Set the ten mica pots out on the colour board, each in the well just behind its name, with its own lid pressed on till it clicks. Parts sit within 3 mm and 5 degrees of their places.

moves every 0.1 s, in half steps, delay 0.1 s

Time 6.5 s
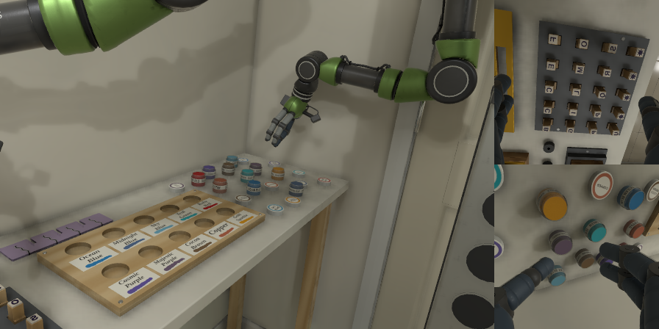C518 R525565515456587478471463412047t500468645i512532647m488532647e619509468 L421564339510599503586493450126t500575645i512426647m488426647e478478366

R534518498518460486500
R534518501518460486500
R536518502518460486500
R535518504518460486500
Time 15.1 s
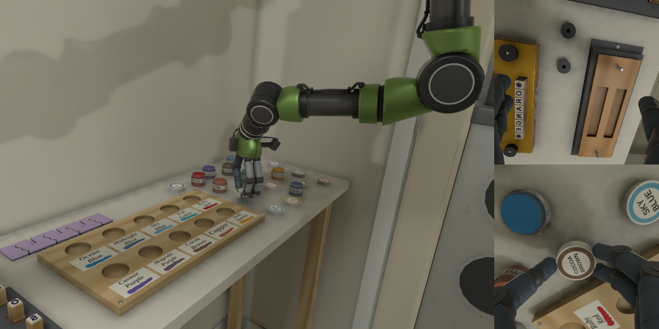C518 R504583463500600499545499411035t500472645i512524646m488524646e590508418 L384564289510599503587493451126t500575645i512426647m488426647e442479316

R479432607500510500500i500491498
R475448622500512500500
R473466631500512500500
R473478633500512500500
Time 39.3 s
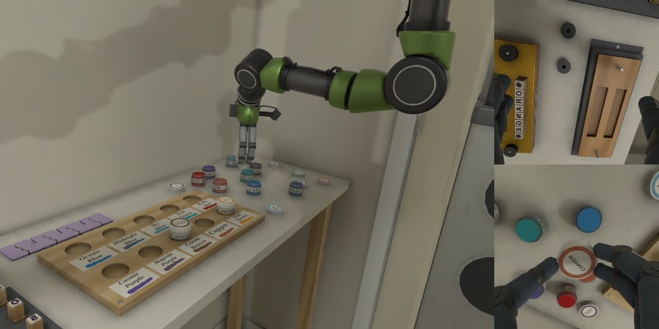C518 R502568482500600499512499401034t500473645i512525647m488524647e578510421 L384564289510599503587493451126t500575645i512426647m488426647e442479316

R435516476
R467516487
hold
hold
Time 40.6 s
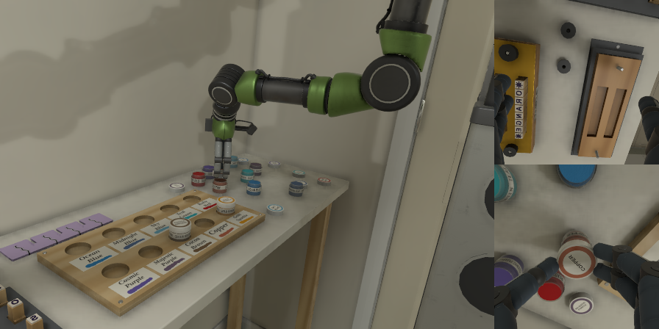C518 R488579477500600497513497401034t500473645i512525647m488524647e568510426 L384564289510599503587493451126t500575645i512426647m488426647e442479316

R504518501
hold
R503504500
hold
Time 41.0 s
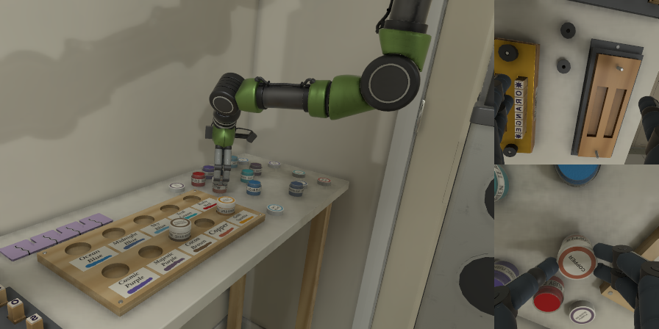C518 R488583477499600498513498401034t500473645i512525647m488524646e568510427 L385564289510599503587493451126t500575645i512426647m488426647e442479316

hold
R502506501t500520493i500482494m500484494
R502510501t500533485i500472489m500473489
R504514501t500540479i500466485m500467485
R504518501t500539479i500466485
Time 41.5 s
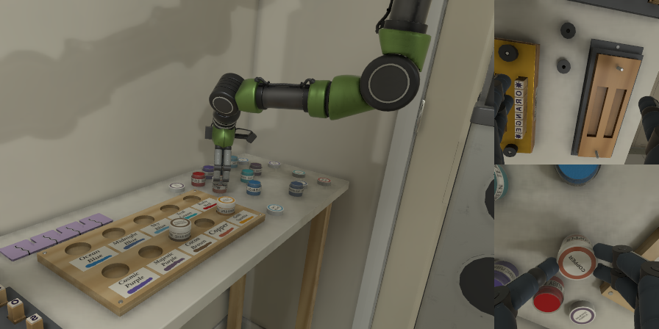C518 R488583477499600498513498401033t500474644i512525646m488523646e568510427 L384564289510599503587493451126t500575645i512426647m488426647e442479316

R504522501
R504526501
R506524499m500468486
hold
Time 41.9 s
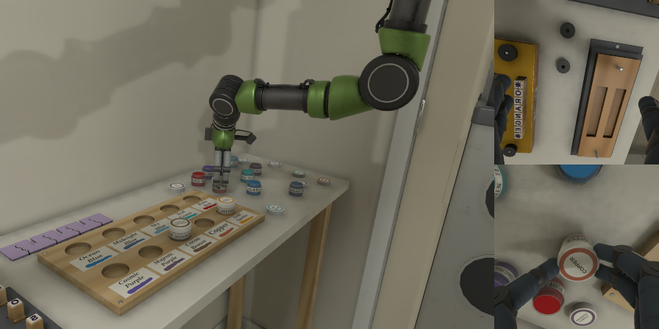C518 R488584478499600498513498401031t500476643i512525646m488523646e568510427 L385564289510599503587493451126t500575645i512426647m488426647e442479316

hold
R506510499t500536482i500468487m500470488
R506498499t500531486i500472490m500474491
R505478496t500528488i500475491m500477492
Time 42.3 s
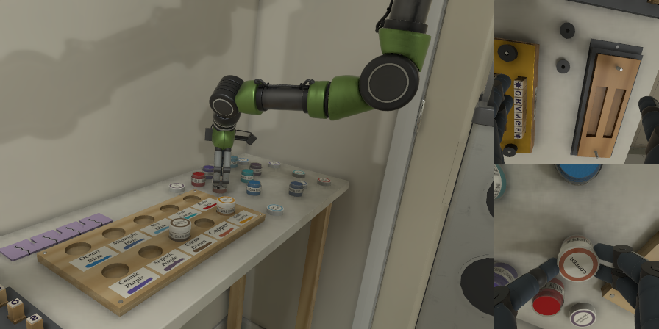C518 R488584478499600497513498401031t500476643i512525646m488523645e567510427 L385564289510599503587493451126t500575645i512426647m488426647e442479316

R504458488t500525490i500477492m500478493
R499436462t500523491i500478492m500479493
R496430429t500522493i500479493m500480494
R495444401t500521493m500481494
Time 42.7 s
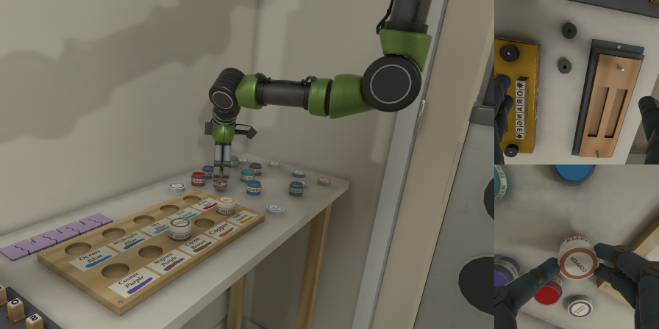C518 R488580477499600497513497401032t500476643i512525647m488524646e570510426 L384564289510599503587493451126t500575645i512426647m488426647e442479316

R494462387t500520493i500480493m500482494
R492480378i500481494
R489490376498502499500t500520493
R489496376i500482494m500483494
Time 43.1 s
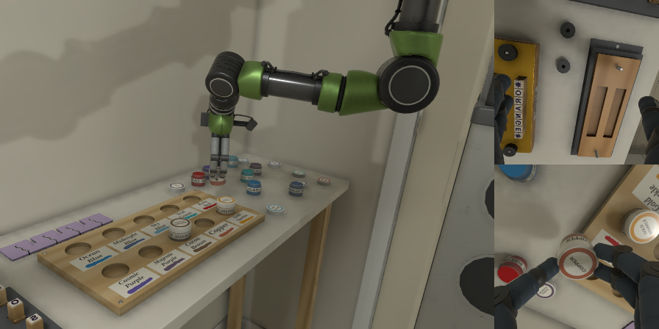C518 R486571457499600498513498401033t500475644i512525647m488524646e574510425 L385564289510599503587493451126t500575645i512426647m488426647e442479316

R490500374
R492508376500500500500
R493516381
R495528411
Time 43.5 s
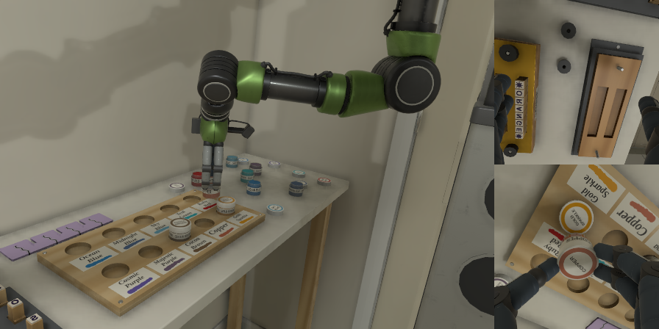C518 R485571438499600498513498401033t500475644i512525647m488524646e573510426 L384564289510599503587493451126t500575645i512426647m488426647e442479316

R497536445498500499500
R501530476
hold
hold
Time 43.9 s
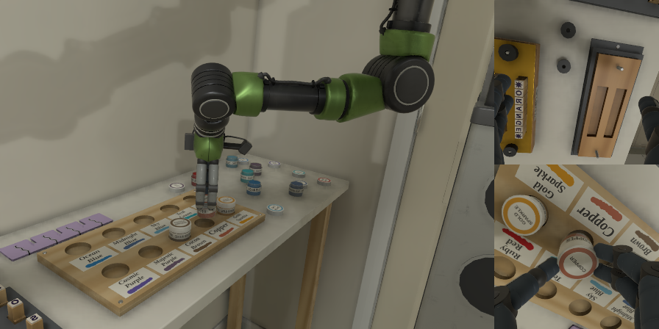C518 R484575424500600499513499401033t500475644i512525647m488524646e570510426 L384564289510599503587493451126t500575645i512426647m488426647e442479316

R502500501
Rt500519494m500484495
R502500501499500502500
R503506500496500505500
R504510501493500510500
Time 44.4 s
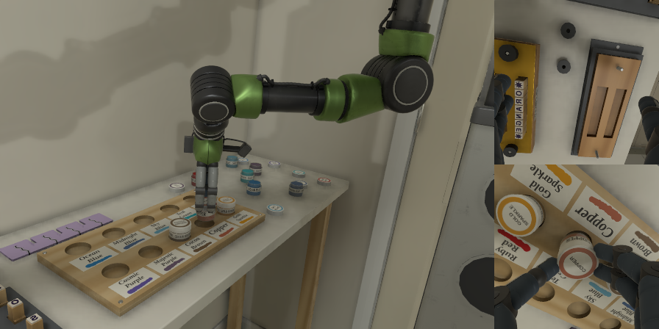C518 R484577423500600499513499401033t500475644i512525647m488524646e570510426 L384564289510599503587493451126t500575645i512426647m488426647e442479316

R504512501491500511500
R503512502491500511500
R503520500
R502526501
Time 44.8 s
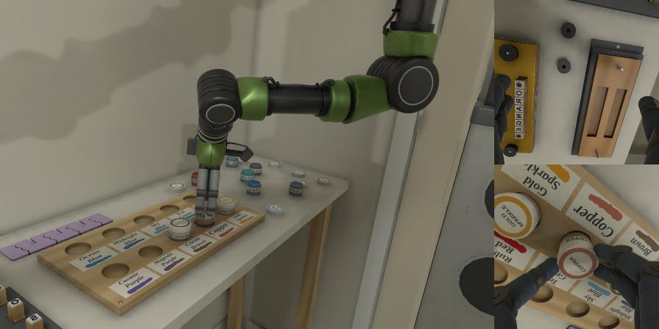C518 R484578423495600495513495401033t500475644i512525647m488524646e573510427 L384564289510599503587493451126t500575645i512426647m488426647e442479316

R502522501500500503500
hold
hold
R503502500
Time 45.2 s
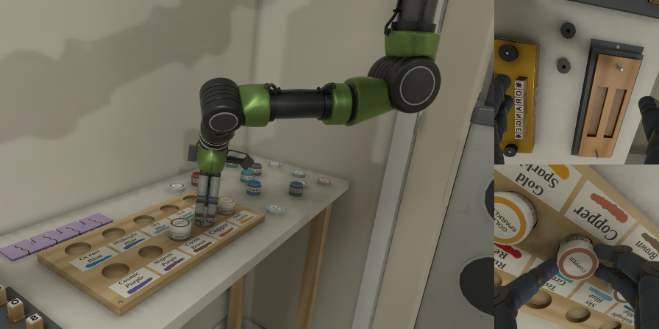C518 R483582423493599493513494401033t500475644i512525646m488524646e574510427 L384564289510599503587493451126t500575645i512426647m488426647e442479316

hold
Rt500515495i500487496m500488496
Rt500505499i500496499m500496499
R503500500t500499500i500501500m500501500
R503498500t500498500i500502500m500502500
R503494500t500497500i500503500m500503500
R502472504t500497500i500504500m500504500
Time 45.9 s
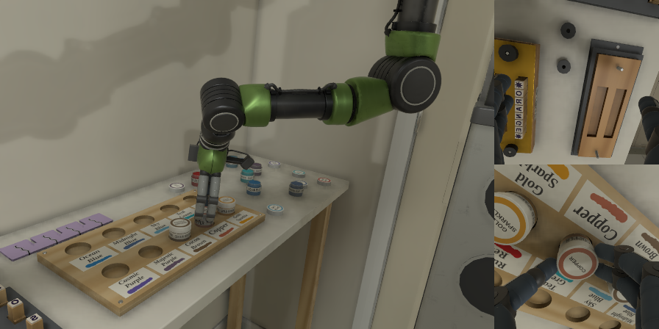C518 R484582423492599493513494401037t500473644i512527647m488525646e574510427 L384564289510599503587493451126t500575645i512426647m488426647e442479316

R503450512500502500500t500497500
R505444546501504498500i500503500m500504500
R508452584500506497500t500499501
R515470615500506497500t500499501
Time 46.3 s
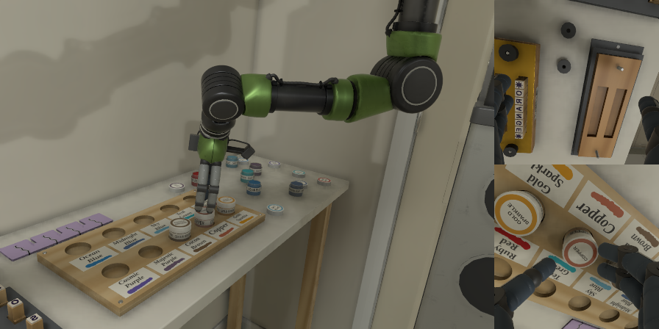C518 R483576426492599493512494401044t500469644i512531647m488529646e575510427 L384564289510599503587493451126t500575645i512426647m488426647e442479316

R523486628501506498500t500499501
R533496631504506498500
R540498629504508498500t500499500
R550500626504508498500
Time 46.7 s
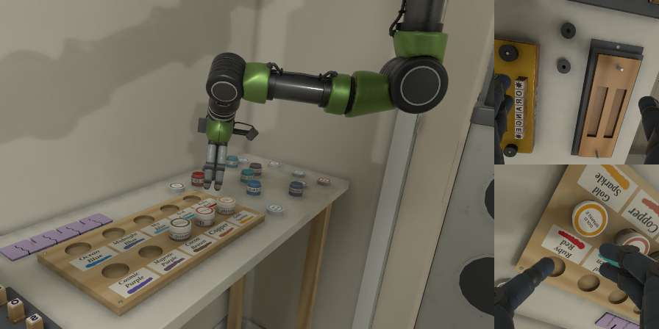C518 R486572443494600493509494401046t500468645i512531647m488531646e577510425 L384564289510599503587493451126t500575645i512426647m488426647e442479316

R558500622502508497500
R566500618502506497500
R574500614501508498500
R581500608504508498500
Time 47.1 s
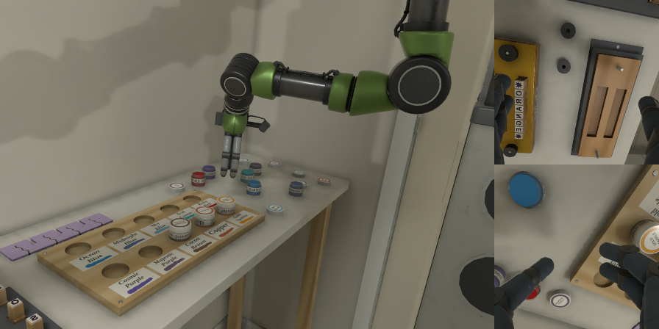C518 R493572465495600494504495400047t500468645i512531647m488531646e579510422 L384564289510599503587493451126t500575645i512426647m488426647e442479316

R589500604504508498500
R597500594504506498500
R603500589502508497500
R609500581502508497500
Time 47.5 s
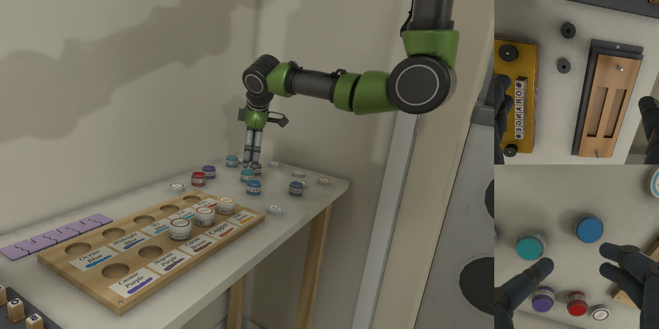C518 R509572486496600496499495400047t500467645i512531647m488531646e580509418 L384564289510599503587493451126t500575645i512426647m488426647e442479316

R614500575502508497500
R619500566502508497500
R625502558502508497500
R628502547502508497500
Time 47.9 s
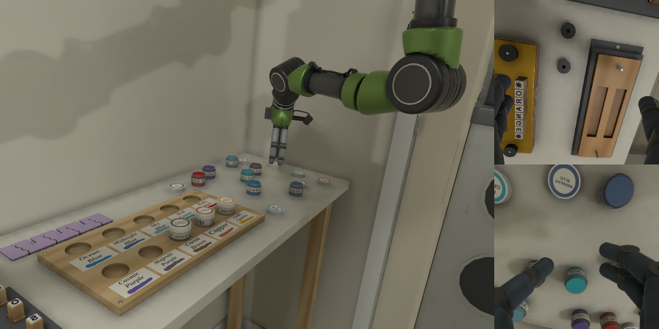C518 R527572499497600496495496400047t500467645i512531647m488531646e579509414 L384564289510599503587493451126t500575645i512426647m488426647e442479316

R631500540502508497500
R632500528502508497500
R630504521502508497500
R606514510501506496500
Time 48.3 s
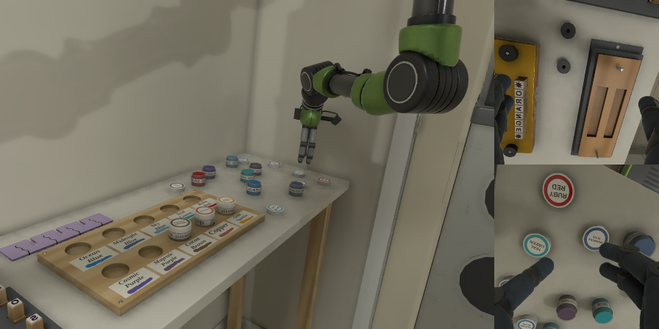C518 R549572507498600497490497401047t500467645i512531647m488531646e575508409 L384564289510599503587493451126t500575645i512426647m488426647e442479316

R574520506
R542518502
R519510502501502498500
R507504500
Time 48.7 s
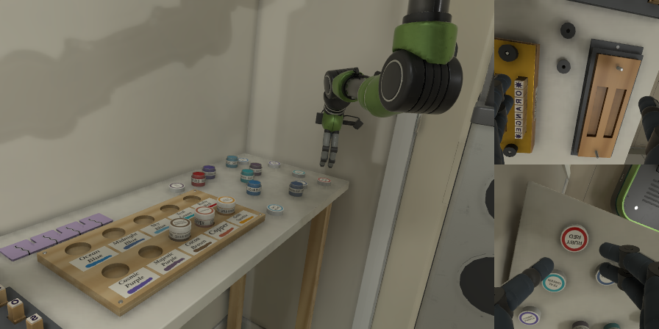C518 R564574508499600497487497401047t500467645i512531647m488531646e572508407 L385564289510599503587493451126t500575645i512426647m488426647e442479316

hold
hold
R503530500
R501560498
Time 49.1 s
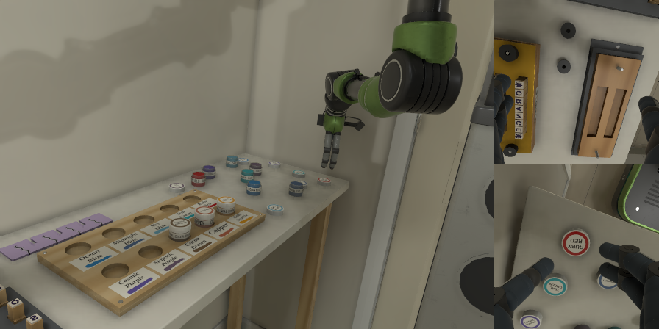C518 R564575508500600498486498401047t500467645i512531647m488531646e572508407 L384564289510599503587493451126t500575645i512426647m488426647e442479316

R501578498
R502572501
R502552501
R503532500
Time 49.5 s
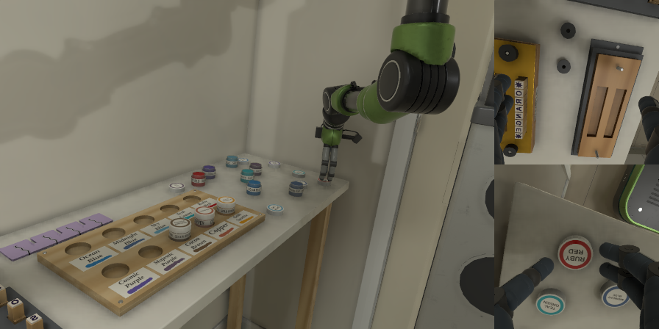C518 R564586508500600498486498401047t500467645i512531647m488531646e572509409 L384564289510599503587493451126t500575645i512426647m488426647e442479316

R503514500
hold
hold
Rt500499501
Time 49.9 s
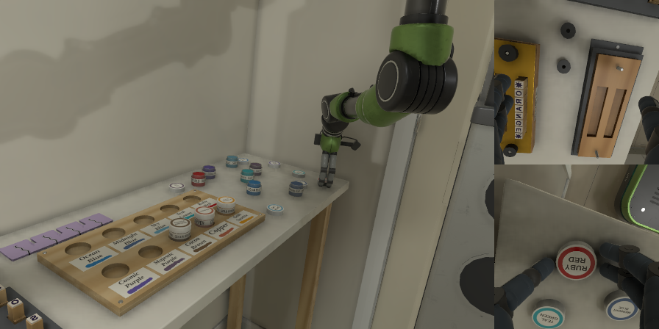C518 R564589508500600498486498401046t500468645i512531647m488531646e572509410 L384564289510599503587493451126t500575645i512426647m488426647e442479316

hold
Rt500503501i500496500m500496500
R503506500t500504500i500495500
Rt500505500i500495500m500495500
Rt500505500i500495500m500496500
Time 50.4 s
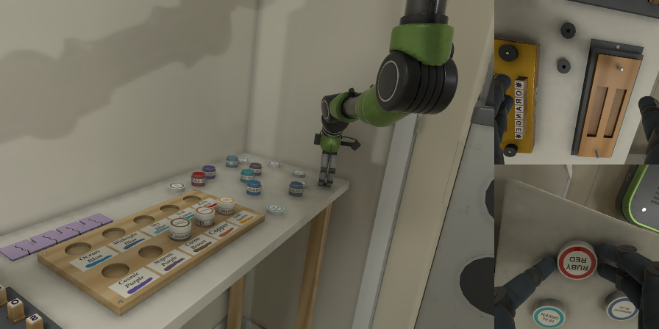C518 R564589509500600499486499401042t500469645i512528647m488528646e572509410 L384564289510599503587493451126t500575645i512426647m488426647e442479316

Rt500505500i500495500m500496500
R502504494t500505500i500495500m500496500
R502502494t500501500i500499500m500496500
R502496494t500502499i500499499m500499500
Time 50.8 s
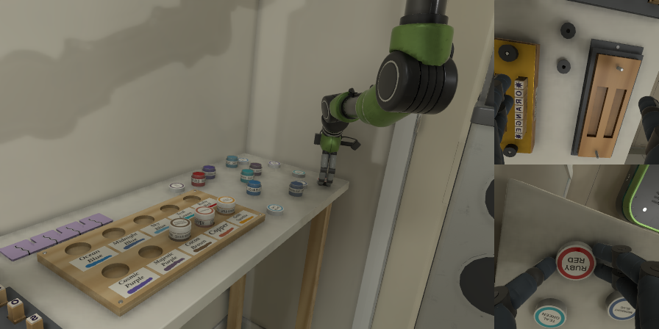C518 R564589509500600499486499401037t500471646i512524647m488524646e572509410 L384564289510599503587493451126t500575645i512426647m488426647e442479316

R500484497t500507498i500496499m500497499
R494456498t500511497i500492498m500494498
R482430497499498502500t500512497i500491498m500492498
R456418489
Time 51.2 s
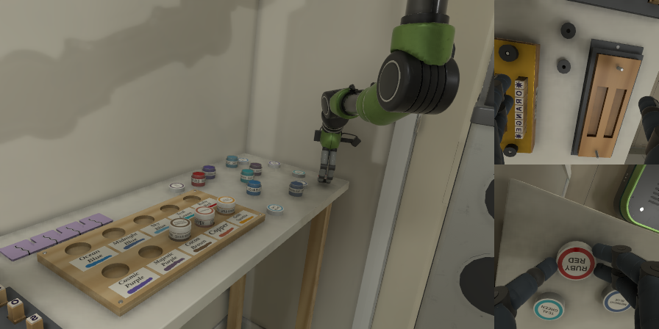C518 R563585508500600498486498401035t500472645i512524647m488524646e572509409 L384564289510599503587493451126t500575645i512426647m488426647e442479316

R428418482500496500500m500492498
R401432477
R388448472500496500500
R381466472
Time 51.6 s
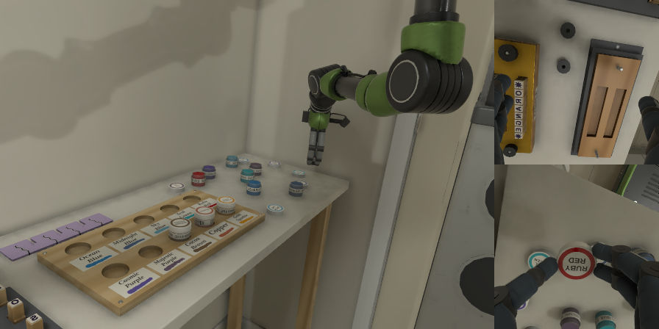C518 R550572505500600499488499401034t500473645i512524647m488524646e576508407 L385564289510599503587493451126t500575645i512426647m488426647e442479316

R376478471499496502500
R375486472
R373492471499496502500
R375496470
